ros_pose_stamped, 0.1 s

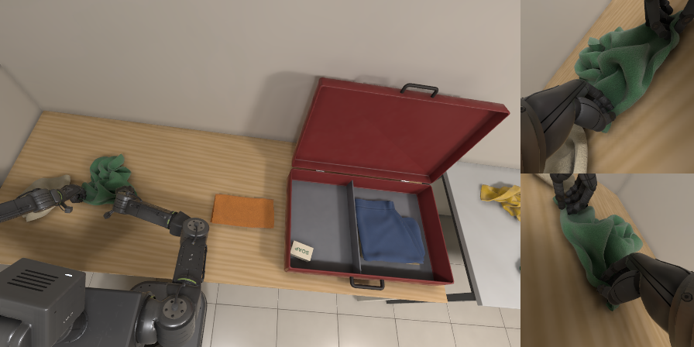R 499 148 794, 1 0 -100, 81 59 0, 1, tips 18 36 102, 21 49 105, 4 49 104, -11 45 103, -23 46 92. L 479 330 797, -9 2 -100, -98 17 9, 1, tips 15 -36 102, 18 -50 105, 4 -50 104, -11 -46 102, -24 -48 92. Base. Camera 105 -328 1965, 45 -7 -89, 7 -99 12
right_pose: {position: {x: 0.4990, y: 0.1475, z: 0.7943}, orientation: {x: 0.454, y: 0.891, z: 0.002, w: 0.002}}
right_gripper: {position: 0.0010}
right_thumb: {thumb_x: 0.0176, thumb_y: 0.0358, thumb_z: 0.1020}
right_index: {index_x: 0.0210, index_y: 0.0494, index_z: 0.1049}
right_middle: {middle_x: 0.0036, middle_y: 0.0493, middle_z: 0.1043}
right_ring: {ring_x: -0.0107, ring_y: 0.0449, ring_z: 0.1025}
right_little: {little_x: -0.0231, little_y: 0.0462, little_z: 0.0922}
left_pose: {position: {x: 0.4790, y: 0.3299, z: 0.7965}, orientation: {x: 0.642, y: -0.765, z: -0.034, w: 0.028}}
left_gripper: {position: 0.0007}
left_thumb: {thumb_x: 0.0148, thumb_y: -0.0364, thumb_z: 0.1019}
left_index: {index_x: 0.0180, index_y: -0.0496, index_z: 0.1045}
left_middle: {middle_x: 0.0038, middle_y: -0.0496, middle_z: 0.1039}
left_ring: {ring_x: -0.0108, ring_y: -0.0461, ring_z: 0.1024}
left_little: {little_x: -0.0236, little_y: -0.0480, little_z: 0.0917}
base: {forward: 0.0000, left: 0.0000, turn_left: 0.000}

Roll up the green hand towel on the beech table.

right_pose: {position: {x: 0.4966, y: 0.1458, z: 0.8014}, orientation: {x: 0.462, y: 0.887, z: 0.001, w: 0.002}}
right_gripper: {position: 0.0000}
right_thumb: {thumb_x: 0.0168, thumb_y: 0.0591, thumb_z: 0.0889}
right_index: {index_x: 0.0170, index_y: 0.0329, index_z: 0.0977}
right_middle: {middle_x: 0.0038, middle_y: 0.0429, middle_z: 0.1013}
right_ring: {ring_x: -0.0107, ring_y: 0.0452, ring_z: 0.1025}
right_little: {little_x: -0.0231, little_y: 0.0461, little_z: 0.0922}
left_pose: {position: {x: 0.4774, y: 0.3303, z: 0.8025}, orientation: {x: 0.642, y: -0.765, z: -0.028, w: 0.025}}
left_gripper: {position: 0.0000}
left_thumb: {thumb_x: 0.0167, thumb_y: -0.0580, thumb_z: 0.0894}
left_index: {index_x: 0.0165, index_y: -0.0336, index_z: 0.0983}
left_middle: {middle_x: 0.0039, middle_y: -0.0428, middle_z: 0.1019}
left_ring: {ring_x: -0.0108, ring_y: -0.0456, ring_z: 0.1024}
left_little: {little_x: -0.0236, little_y: -0.0470, little_z: 0.0917}
base: {forward: 0.0002, left: -0.0001, turn_left: 0.000}
